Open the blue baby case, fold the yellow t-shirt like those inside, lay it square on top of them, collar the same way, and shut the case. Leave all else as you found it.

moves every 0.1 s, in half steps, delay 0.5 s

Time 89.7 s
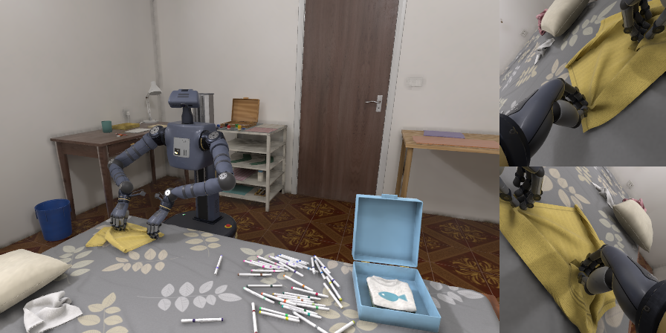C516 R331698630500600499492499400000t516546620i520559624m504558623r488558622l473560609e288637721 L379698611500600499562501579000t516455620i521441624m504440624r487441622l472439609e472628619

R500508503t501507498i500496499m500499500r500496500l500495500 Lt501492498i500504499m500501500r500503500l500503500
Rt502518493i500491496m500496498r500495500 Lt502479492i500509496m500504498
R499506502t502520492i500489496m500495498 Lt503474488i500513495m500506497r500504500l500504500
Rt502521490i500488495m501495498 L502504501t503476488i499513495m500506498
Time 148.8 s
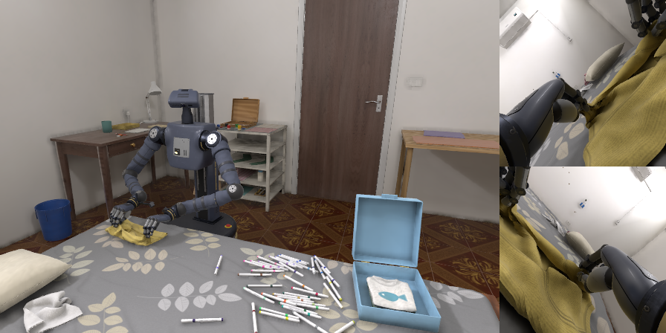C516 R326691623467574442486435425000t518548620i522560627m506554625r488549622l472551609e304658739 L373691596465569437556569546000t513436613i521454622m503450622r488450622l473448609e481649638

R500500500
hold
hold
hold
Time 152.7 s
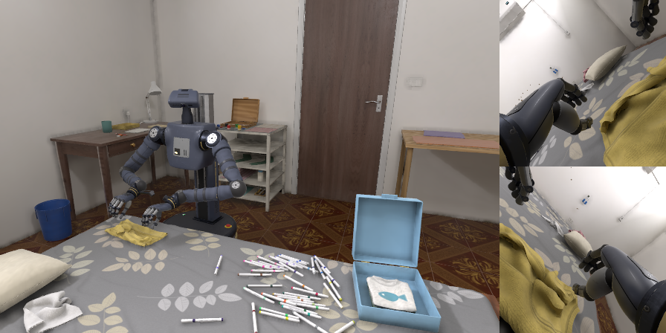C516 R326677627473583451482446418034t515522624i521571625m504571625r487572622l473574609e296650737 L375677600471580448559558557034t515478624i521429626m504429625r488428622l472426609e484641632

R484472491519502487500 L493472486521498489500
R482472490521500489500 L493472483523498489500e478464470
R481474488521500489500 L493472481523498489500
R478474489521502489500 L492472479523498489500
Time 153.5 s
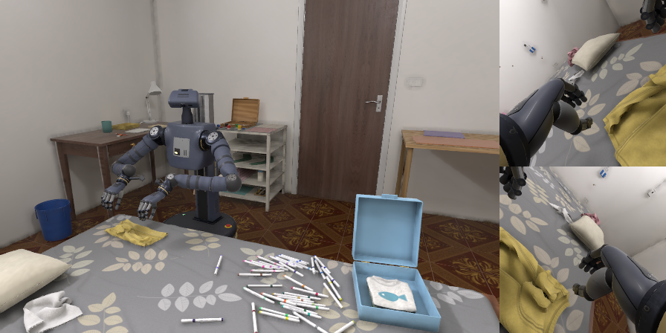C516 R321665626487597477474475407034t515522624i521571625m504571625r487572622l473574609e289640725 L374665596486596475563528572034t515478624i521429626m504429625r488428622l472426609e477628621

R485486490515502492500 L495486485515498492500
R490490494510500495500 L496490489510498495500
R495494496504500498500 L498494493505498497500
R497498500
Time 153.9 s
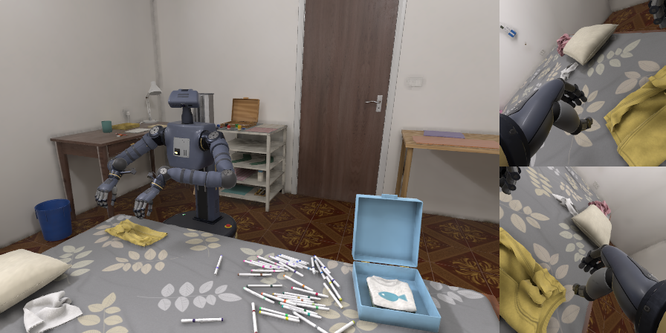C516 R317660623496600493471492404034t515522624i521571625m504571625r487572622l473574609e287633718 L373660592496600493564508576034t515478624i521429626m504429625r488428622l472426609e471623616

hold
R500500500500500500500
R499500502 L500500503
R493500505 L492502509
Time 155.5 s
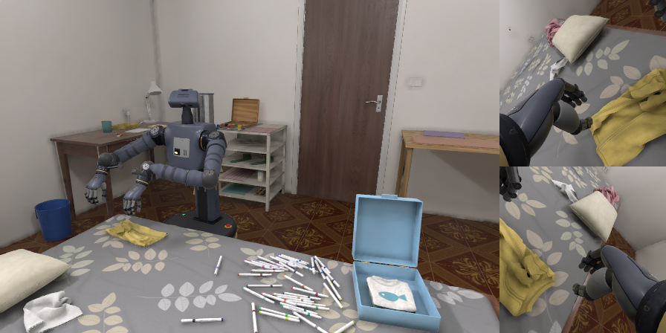C516 R301658632501600502474502404034t515522624i521571625m504571625r487572622l473574609e281628730 L355662605505600499558497581034t515478624i521429626m504429625r488428622l472426609e445625615

R457502534500496500500 L448532544494494498500
R456502535 L449534543495494496500
R456502535500498500500 L450536544495494496500
R458504535500496500500 L448538547497496497500e437504541
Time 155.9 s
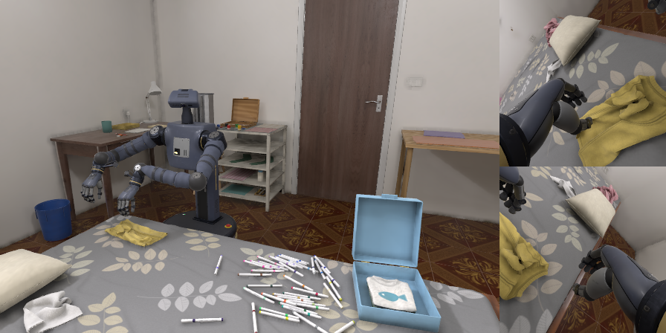C516 R292659639501600501477502403034t515522624i521571625m504571625r487572622l473574609e278625740 L343668616509600496554498584034t515478624i521430626m504429625r488429622l472426609e429629621

R458502535497496500500 L445540548497498497500e434488538
R458502535497496500500 L446544543497500497500e439492542
R457502534500496500500 L453548538497500497500
R461502529 L470552525
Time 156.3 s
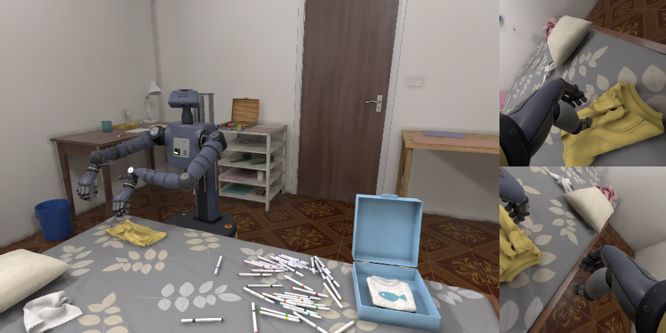C516 R283659647501600501479501402034t515522624i521571625m504571625r487572622l473574609e276621750 L332675625511599494550500587032t515477624i521430626m504430625r488429622l472427609e416632628

R466502526500498500500 L488550511498500499500
R476502521499498502500 L499542502
R484500515 L500530500
L500516500
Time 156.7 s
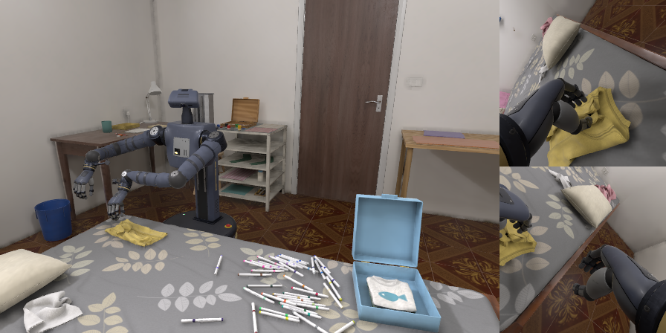C516 R274660654500600500482500402034t515522624i521571625m504571625r487572622l473574609e276616759 L320685635514599492549500587032t515477624i521430626m504430625r488429622l472427609e402631638

R499500502
R500500500 L500500500
hold
hold
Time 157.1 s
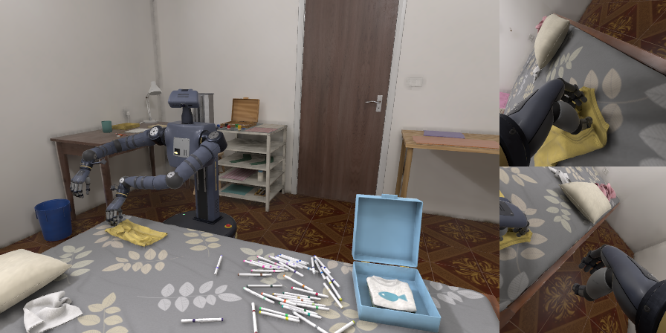C516 R267660660500600500484500401034t515522624i521571625m504571625r487572622l473574609e276613763 L318694637515598491549500587032t515477624i521430626m504430625r488429622l472427609e400635643

R500500500 L501502498
L501504498
hold
L500502500
L500502500
L500504500
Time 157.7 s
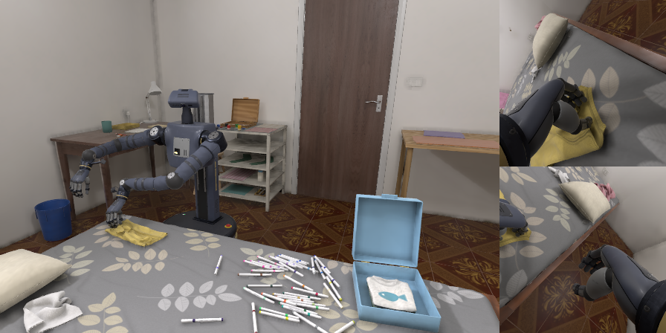C516 R266660660500600500483500401034t515522624i521571625m504571625r487572622l473574609e276612764 L318696637515598491549501587032t515477624i521430626m504430625r488429622l472427609e401635643

hold
L502502501
hold
L501504498i500501500r500503500l500503500
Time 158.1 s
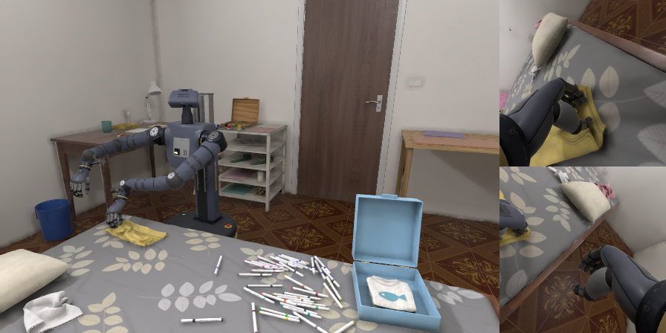C516 R266660660500600500483500401034t515522624i521571625m504571625r487572622l473574609e276612764 L318697637515598491549501587032t515477624i521430626m504430625r488429622l472427609e401635643

Lt501491498i500506498m500503499r500507500l500507500
Lt502481495i499511497m500505498
L502504501t502476493i499513497m500507498
Lt501484495r500502500l501502500
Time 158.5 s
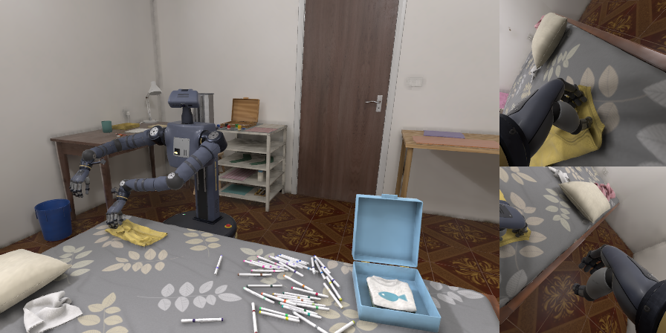C516 R266660660500600500483500401034t515522624i521571625m504571625r487572622l473574609e276612764 L318697637515598491549501587032t515477624i521430626m504430625r488429622l472427609e401636643

L500502500t499515504i501491502m500497501r500495500l500495500
L501502498t498518506i501491503m500497502r500495500l500497500
L501504498
L501506498t500503502i500497502m500501501r500502500l500502500
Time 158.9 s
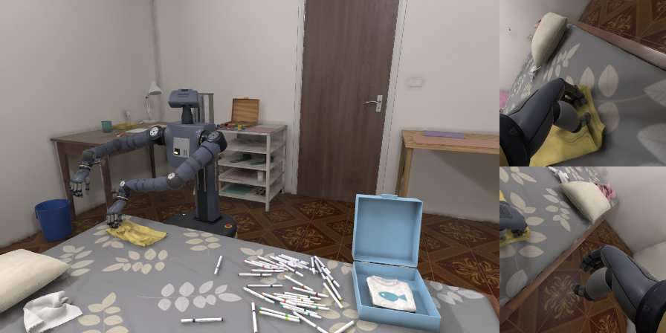C516 R266660660500600500483500401034t515522624i521571625m504571625r487572622l473574609e276612764 L318698637515598491549501587008t516460620i520440623m504435624r488436622l472434609e401636643

Lt501492499i500500501m500501500r500507500l500506500
Lt502483496i500504499m500504499
Lt503474491i500510497m500507498r500505500l500505500
Lt502477490i500511496m500507497r500503500
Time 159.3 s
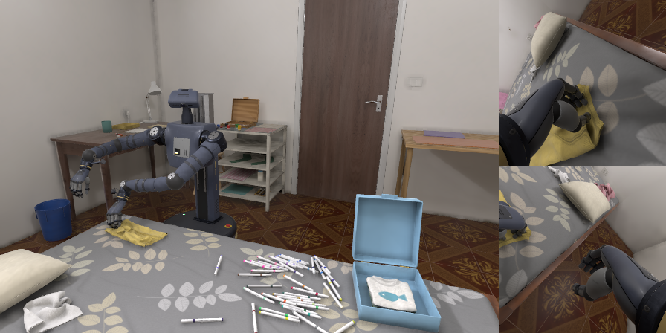C516 R266660660500600500483500401034t515522624i521571625m504571625r487572622l473574609e276612764 L318698637515598491549501587021t515471624i521438624m504433625r488432622l472431609e401636644

Lt502483492i499511496m500506498r500503500l500502500
Lt502485492i499512495m500505498r500503500l501502500
L502506501t503485492i499513495m500504499l501502500
Lt499515507i500497502m500498503
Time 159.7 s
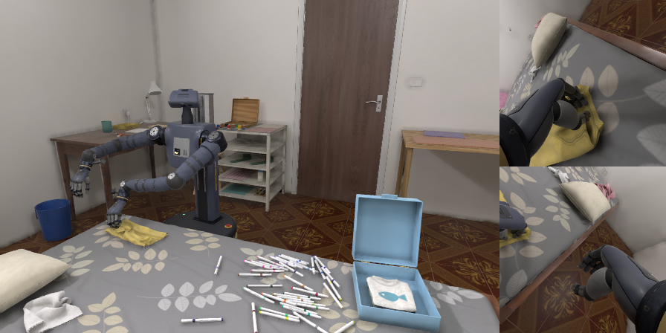C516 R266660660500600500483500401034t515522624i521571625m504571625r487572622l473574609e276612764 L318698637515598491549501587001t517456620i521441624m504437624r488438622l472437609e401636644

Lt500516507i500499502m500499503
Li500500502
L503508500t501497499i501500500r500503500l500503500
Lt501485496i500503499m500502499r500504500l500504500
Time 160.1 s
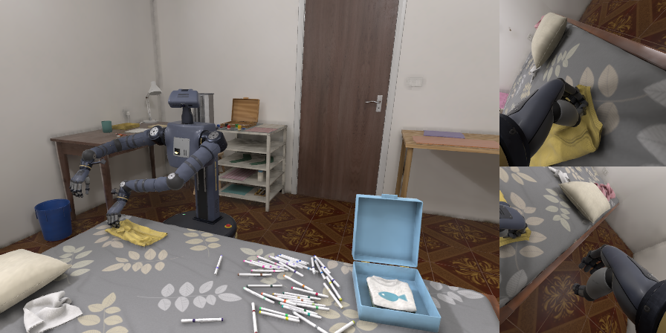C516 R266660660500600500483500401034t515522624i521571625m504571625r487572622l473574609e276612764 L318698637515598491549501587000t515448618i521443623m504443622r487441622l473439609e401636644

Lt502478492i500507497m500504498
Lt503478490i499510496m500506497
L503506503t505470481i499518492m501509496r500501500
Lt506469479i499520491m501509496r500501500l500501500
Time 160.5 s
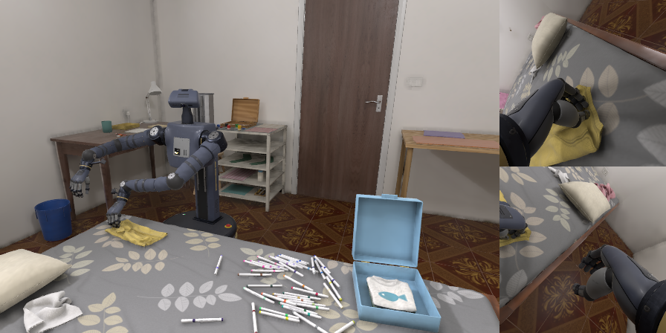C516 R266660660500600500483500401034t515522624i521571625m504571625r487572622l473574609e276612764 L318698637514598490549501587003t515462624i521444625m504442625r487442622l473441609e401636644

Lt500506504i500502501m500501502r500505500l500505500
L500500500500500500500r500505500l500505500
Lt501505503i501503500m500503501r500506500l500506500
Lt500500501i500506500m500505500
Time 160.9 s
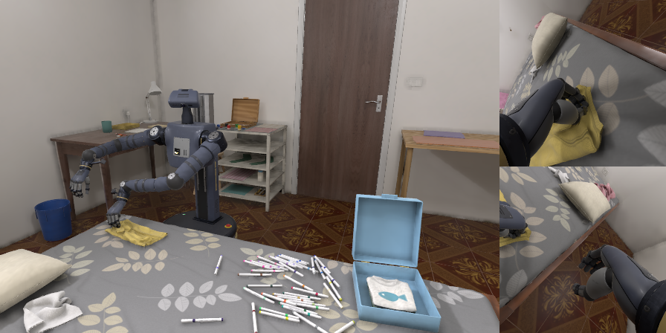C516 R266660660500600500483500401034t515522624i521571625m504571625r487572622l473574609e276612764 L318698637514598490549501587000t515450620i521443624m504446623r487446622l473444609e401636644

Lm500505500
Lt500498500i500506499m500505499
Li500508498m500504499
L500498500503500500500t500499499i500506498m500502499r500498500l500498500
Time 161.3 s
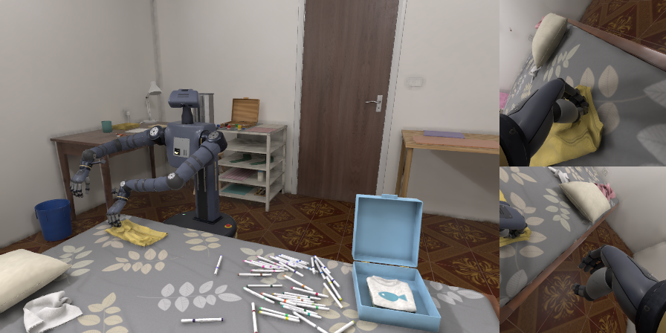C516 R266660660500600500483500401034t515522624i521571625m504571625r487572622l473574609e276612764 L318698637514598490549502587000t515454624i521444626m504447625r487450622l472448610e401636644

L499492502504500501500t500499500i500504499r500499500
L499486502506500502500t501506499i500495500m500491500r500490500l500491500
L498484499505500504500t501509499i500490500m500491500r500490500l499487500
L498486499503500505500t501507499i500492500m500492499r500490500l500490500
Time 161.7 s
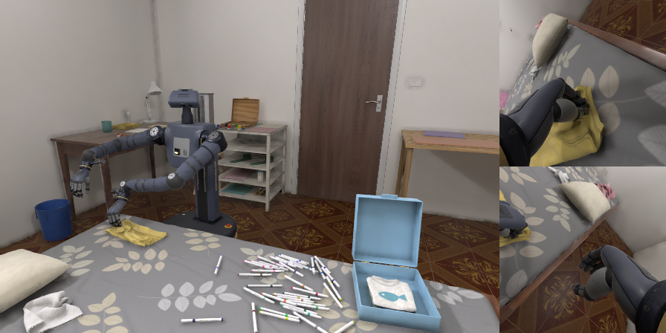C516 R266660660500600500483500401034t515522624i521571625m504571625r487572622l473574609e276612764 L318698636514598490549502587000t515456625i521447626m504450626r487453622l472451610e401636643

L500490500503500505500t500506500i500496499m500495500
L500494500502500504500t500504500i500495499m500495500r500495500l501496500
Lt500512500i500488499m500488500r500490500l500491500
Lt500519500i500480500m500481500r500485500l498482500
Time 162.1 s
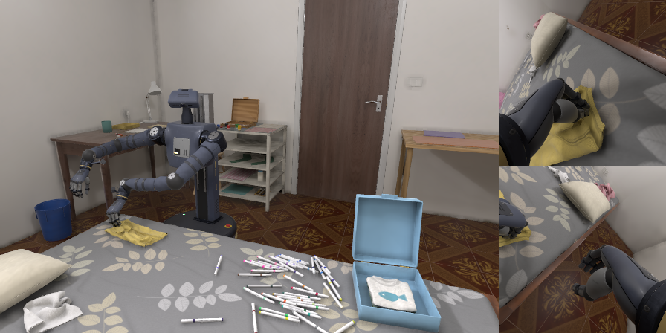C516 R266660660500600500483500401034t515522624i521571625m504571625r487572622l473574609e276612764 L317695637513599494549499587001t515461625i521445627m504444626r487445622l472443609e402635642

Lt500518500i500482500m500483500r500481500l499482500
Lm500489500r500488500l501487499
Lr500493500
hold
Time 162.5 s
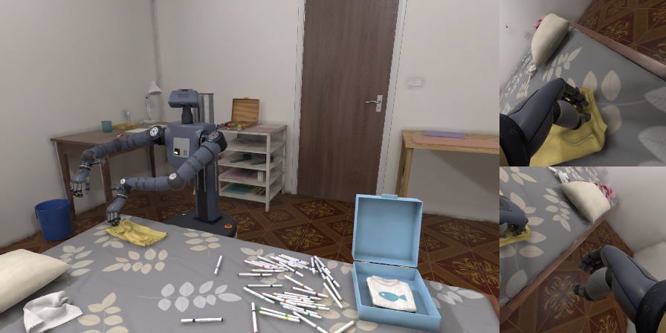C516 R266660660500600500483500401034t515522624i521571625m504571625r487572622l473574609e276612764 L317694637510599495549500587014t515468625i521439625m504439626r487439622l473436610e403636641

hold
hold
hold
hold
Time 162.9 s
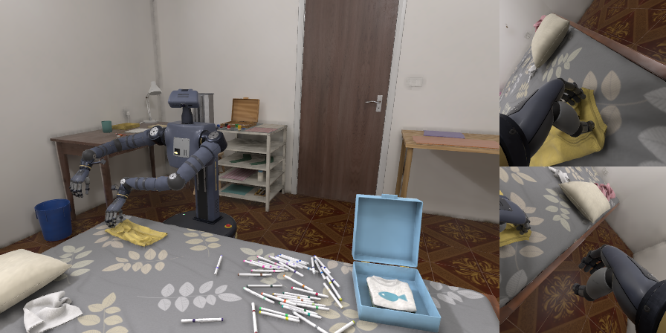C516 R266660660500600500483500401034t515522624i521571625m504571625r487572622l473574609e276612764 L317694637510599495549500587053t515487625i521419625m504419626r487419622l472416609e403636641

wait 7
L500504500
L500508500
L500512500
L500512500
L500510500
hold
hold
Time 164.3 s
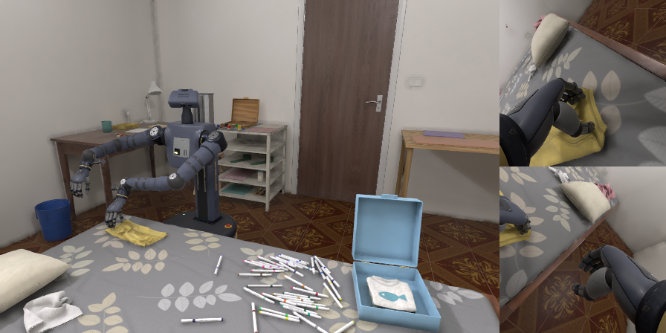C516 R266660660500600500483500401034t515522624i521571625m504571625r487572622l473574609e276612764 L317695637510599495549500587054t515488625i521419625m504419626r487418622l473416609e403636641

hold
L502500501
L502504501
L501506498
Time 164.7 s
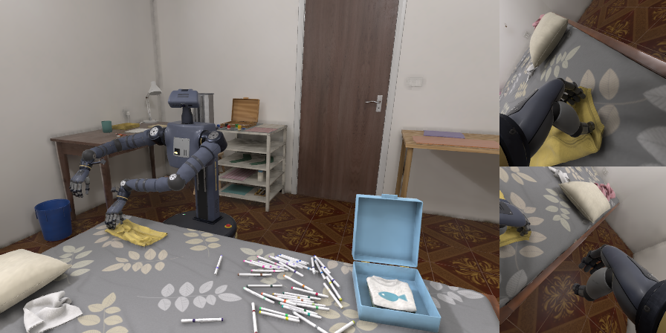C516 R266660660500600500483500401034t515522624i521571625m504571625r487572622l473574609e276612764 L317697637510599495549500587054t515488625i521419625m504419626r487418622l473416609e403637642

L500506500
L500506500
Li500499500
L503506500
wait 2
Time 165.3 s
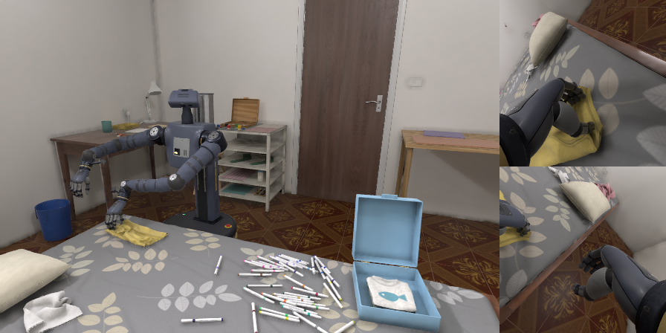C516 R266660660500600500483500401034t515522624i521571625m504571625r487572622l473574609e276612764 L317697637510599495549500587054t515488625i521419625m504419625r487418622l473416609e403637642

L501508498
Li500499501
Lm501499500
Lt500498500i500501501m501500500r500505500l500505500
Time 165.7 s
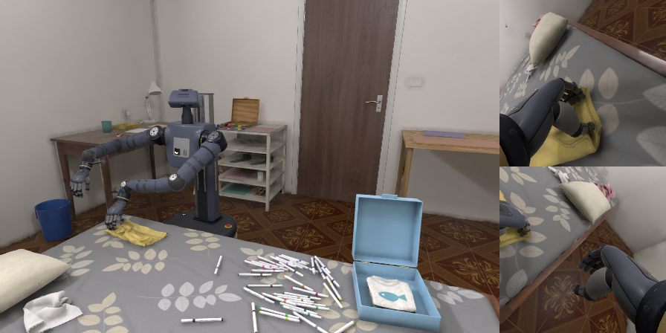C516 R266660660500600500483500401034t515522624i521571625m504571625r487572622l473574609e276612764 L317698637509599494549501587054t515488625i521419625m504419625r487418622l473416609e403637642

Lt501488499i500506500m500503500r500507500l500507500
Lt501479497i500510499m500506499
Lt501478496i500513498m500508499r500504500l500504500
Lt501488497m500507499r500505500l500505500
Lt499512502i500500501m500500501r500503500l500503500
Lt499518503i500494501m500496501r500496500l500496500
L500500500500500500500i500492501
